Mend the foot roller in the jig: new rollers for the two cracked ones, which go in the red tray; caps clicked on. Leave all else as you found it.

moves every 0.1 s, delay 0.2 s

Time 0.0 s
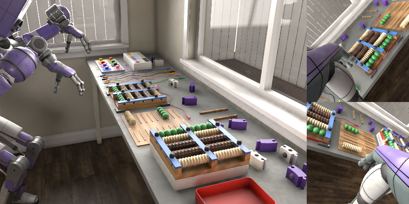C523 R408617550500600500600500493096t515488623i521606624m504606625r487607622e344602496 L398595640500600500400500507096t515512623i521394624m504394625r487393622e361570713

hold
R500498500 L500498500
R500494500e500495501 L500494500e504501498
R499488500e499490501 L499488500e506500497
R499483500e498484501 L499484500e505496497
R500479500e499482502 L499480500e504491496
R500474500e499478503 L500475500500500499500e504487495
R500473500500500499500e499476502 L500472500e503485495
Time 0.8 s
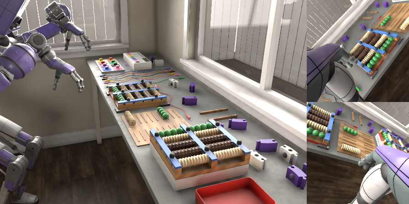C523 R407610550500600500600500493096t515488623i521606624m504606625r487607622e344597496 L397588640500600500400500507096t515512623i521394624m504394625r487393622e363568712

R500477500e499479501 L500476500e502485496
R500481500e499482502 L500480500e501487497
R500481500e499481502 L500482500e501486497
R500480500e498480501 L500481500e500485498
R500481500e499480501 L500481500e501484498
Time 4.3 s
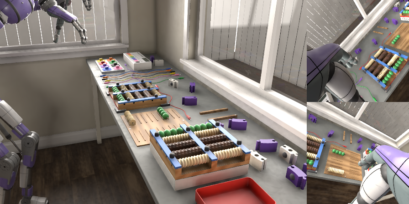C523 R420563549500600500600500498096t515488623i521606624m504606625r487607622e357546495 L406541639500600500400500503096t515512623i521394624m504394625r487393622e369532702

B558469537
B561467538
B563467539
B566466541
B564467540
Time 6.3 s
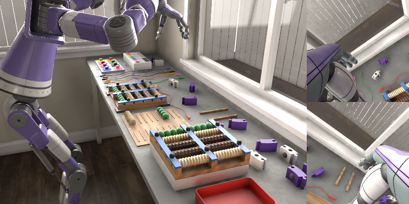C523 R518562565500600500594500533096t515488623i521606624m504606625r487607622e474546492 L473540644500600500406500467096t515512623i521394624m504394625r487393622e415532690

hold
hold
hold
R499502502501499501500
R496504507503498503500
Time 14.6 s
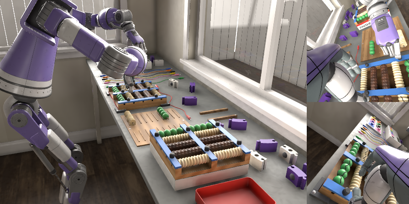C523 R468632587497600507468493594016t517525606i517569607m506544574r490540566e467570492 L474604627500600500438500578043t515483624i521426625m504424625r488424622e403566691

R500505500 L500537491500518499500t500496500i500505500m500505500r500505500
L500536493500516499500t500496500i500505500m500505500r500505500
R500501500 L500533495500512500500t500496500i500505500m500505500r500505500
L500526497500506500500t500496500i500505500m500505500r500505500
L500517499t500496500i500506500m500505500r500505500
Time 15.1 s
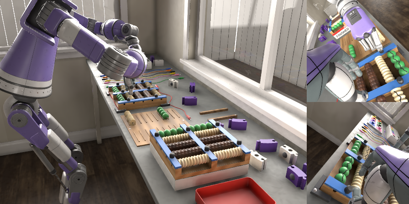C523 R468635587497600507468493594016t517525606i517569607m506544574r490540566e467570492 L475624622500600500466500594028t515477624i521434626m504433625r488433622e407574685

Lt500496500i500506500m500505500r500505500
L500502500t500496500i500506500m500505500r500505500
Lt499495500i500505500m500505500r500505500
Lt499495500m500505500r500505500
Lt500495500
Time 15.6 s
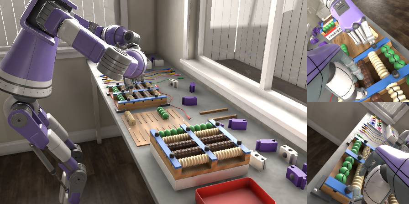C523 R468635587497600507468493594016t517525606i517569607m506544574r490540566e467570492 L475629622500600500467500595014t515471624i521443626m504441625r488440622e407576684

Lt500495500
Lt500495500
R500504500 L501508500t500496499i500502499m500502499
R500510500 L501520500t501489496i500507497m500504498
R500515500 L500530499t500499500i500499500m499500500
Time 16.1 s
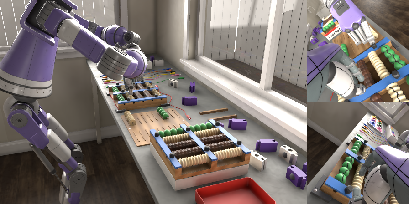C523 R468635587497600507468493594016t517525606i517569607m506544574r490540566e467571492 L475629622500600500467500595005t515464624i521444626m504444625r488444622e407576684

R500515499 L500532499m500498501
R500515499 L500527500i500497501e500508494
R500514499 L500518500e501504497
R500510500 L499513501
L498516501i500498501
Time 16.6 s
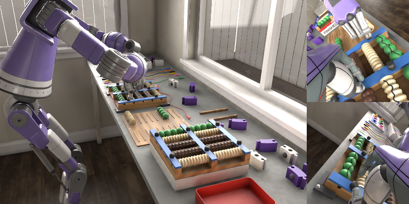C523 R468643587497600507468493594016t517525606i517569607m506544574r490540566e465574493 L475641621500600499467501595002t515463624i521446625m504445625r488444622e407580681

L498518502
Li500496502
Lt500497499i500495502
Lt500496500i501494503m499497502
Li501493502m499496502
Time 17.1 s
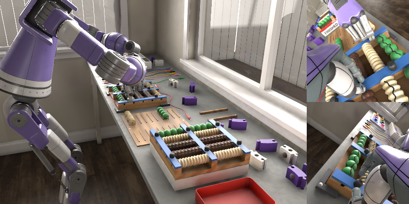C523 R468644587497600507468493594016t517525606i517569607m506544574r490540566e465574493 L475642621501600499467502594003t515465625i521448624m504446624r488444622e408580681

Lt501495499i501492503
R503500501 Lt500495499i500491503m499496502
R504500501 Li500491503
Lt500494498i500490503m500496502
Lm500495503
R502500501 L498518503502501501500i500489503
Lt500493498i500488503
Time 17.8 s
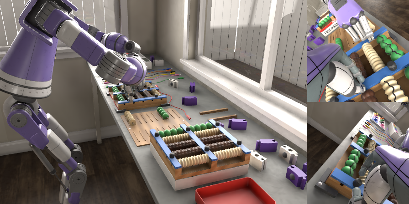C523 R468644587497600507468493594016t517525606i517569607m506544574r490540566e465575494 L475642621501600498467502594003t515464625i521447624m504445624r488444622e408580681

Lm500495503
Li501487504
Lt500493498
Li501487504
Lt500492498m500495504
Lt500492497i501486504
Li501485504m500494504
Lt500491497
R502501500t500504500i500496500
R502504500t500505500i500495500 Lt499491497i500484504
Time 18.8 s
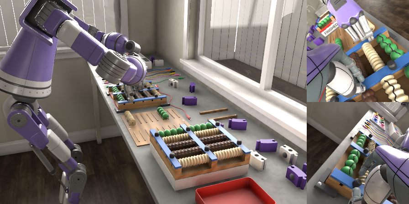C523 R468644587498600507468493594016t517525606i517569607m506544574r490540566e466575494 L476641621501600499468502595003t516464625i521446625m504445625r488444622e408580681

R502506500 Lt499490497m499494504
R502506501i501495500 Li500483504
R502505501i501495500
Rt501501500 Li501483504
Rt501502500i500501500 Lt499490497i501482504
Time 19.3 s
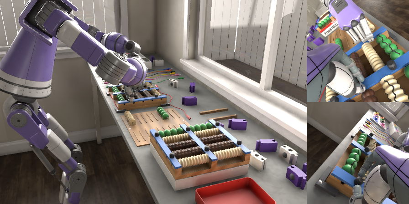C523 R468645587497600507468493594007t517530606i518562608m506543574r490540566e465575494 L475641621501600499468502595003t515463625i521446625m504444625r488444622e408580681

Rt500503500
Rt500504500 Lt499489497
Rt500504500 Li501481504
hold
Rt501505497i501493497m500500499r500500499 Li501481504
Rt502515491i503484491m500500497r500500497 Li501481504
Rt503523483i505477484 Li501480504
Rt503524483i504477484m500500497r500500497 Lt499489496
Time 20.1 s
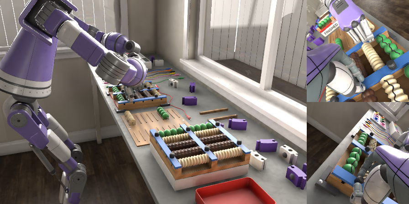C523 R469646587498600507468493594002t518535606i520561607m506544572r490540564e465576494 L475641621501600499468502595003t515463625i521445625m504444625r488444622e407580681

R501498500t503525482i503476483m500500497r500500497e502495500
R502495501i505476484m500500497
R502494501i505476483m500500497r500500497 Li501480504
R502493501i505476482m500500497r500500497 Li502480504
R502493500 Li502479504
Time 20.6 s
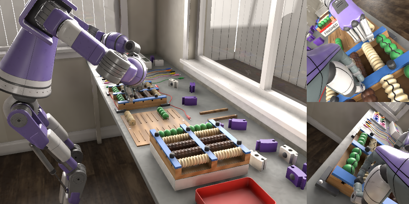C523 R468645587498600507468493594002t518535607i518561608m506544568r490540561e466574494 L475641621501600499468502595002t515462624i521445625m504443625r488444622e407580681

R502497500m500500497r500501497 Lt500491497
R502498500 Lt500492497m499496504
R501499500 Lt501503501
Rm500501498r500501499 Lt501506502
Lt501506502
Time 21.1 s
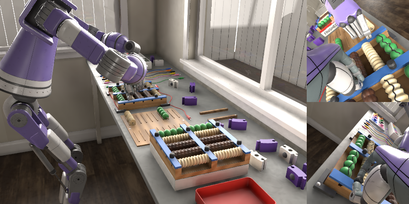C523 R469642587498600507468493594001t520536607i518561608m506544564r490541557e466573494 L476642621502600499468502595000t514456622i521445625m504444625r488444622e407580681

Lt501507502
Lt501508503
Lt501509503i502478504
Lt502510503
Lt502511503m500493505
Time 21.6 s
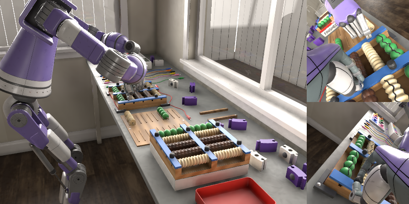C523 R468642587498600507468493594002t520536607i518561608m506545563r490542556e466573494 L476642621502600499468501595000t514457623i521445625m504445625r488444622e407580681

R501502500 Lt502512503i502477504
Lt502513503
Lt502514503m499492505
Lt502515504
Rt500524482r500501499 Lt502515504m499490505
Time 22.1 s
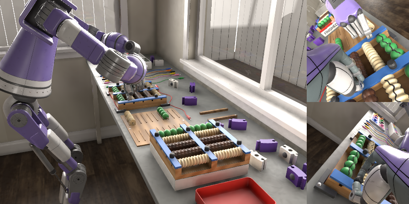C523 R468642587498600507468493594002t520536607i518561608m506545563r490542556e466573494 L476642621502600499468501595000t515458623i521445625m504446625r488444622e408580681

R504498497t499520485i505479485 Lt502516504i502476504
R508494491500500499500t499516489i504483488m500501499 Lt502517504
R516495478500500498500t498513491i503485490 Lt502518504m499489505
R522499465500500497500t499511493i503487491 Lt502519505m499489506
R527503457500501497500t499510494i501488493 Lt502520505m499488506
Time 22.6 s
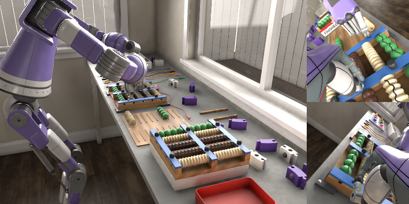C523 R471641583499600507468493594002t518536606i519561608m506545562r490543555e465571490 L476642621502600499468501595000t515458623i521445625m504446625r488444622e408580681

R529504455500501497500t502508496i497491496 Lt502521505i502476504
R530504455499500497500t503508496 Lt502523504m498488505
R530503455499500497500t503508496i502492496m500500501 Lt502524504m498488505
R530504455500500496500 Lt502525504i501476504m498487505
R530505454500500496500t502508496e491490487 Lt502526504
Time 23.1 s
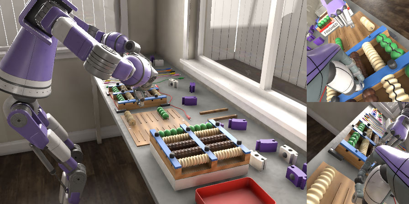C523 R485642560505600507468495595003t516535606i518560607m506546562r490543555e458565479 L476641621502600499468501595000t515458623i521445625m504445625r488444622e408580681

R526514460500500497500e496496494 Lm499487505
R521526469500500498500 Lt502527504
R512531482i500493496 Lt502528504i502475504
R506527492499500499500 Li502474504m500487506
R502516499 Lt501529504
